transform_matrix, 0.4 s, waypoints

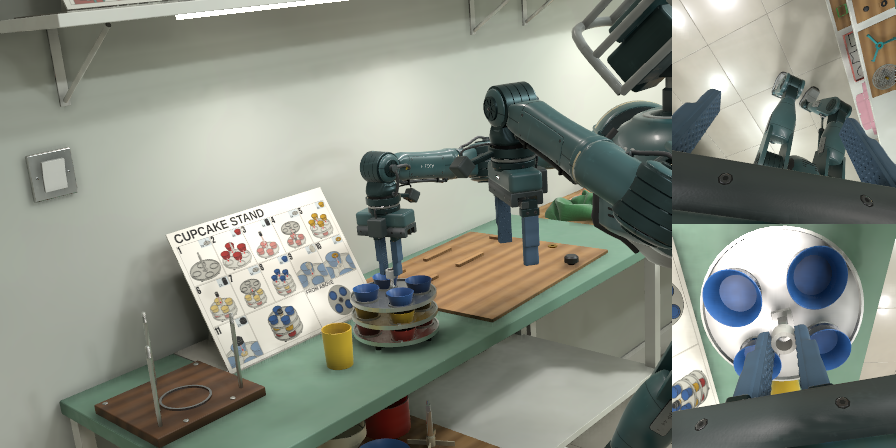R 544 -129 145, -2 1 -100, -90 43 2, 21. L 311 268 302, 0 0 -100, 26 -97 0, 110. Base. Camera 366 1520 689, 16 -95 -26, -98 -14 -10
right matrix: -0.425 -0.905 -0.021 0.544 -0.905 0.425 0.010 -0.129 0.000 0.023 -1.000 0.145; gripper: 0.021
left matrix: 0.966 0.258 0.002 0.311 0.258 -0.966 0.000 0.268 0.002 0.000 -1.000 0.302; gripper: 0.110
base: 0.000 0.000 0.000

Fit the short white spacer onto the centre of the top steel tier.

right matrix: -0.425 -0.905 -0.020 0.544 -0.905 0.425 0.009 -0.129 0.000 0.022 -1.000 0.135; gripper: 0.011
